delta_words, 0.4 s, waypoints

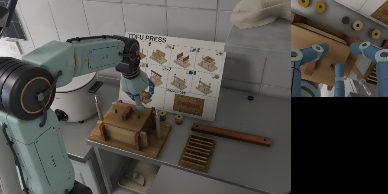R -69 628 766, 11 96 25, 87 2 -49, 41, tips 0 -29 147, 24 15 146, -24 14 146. Base. Camera 774, -5 63 78, 100 9 0

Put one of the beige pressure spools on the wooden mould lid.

R right 100 down 50 away 30 tipaway 5 cw 9 tipright 1 open 1t500500499i500500500m499500500 B500500500
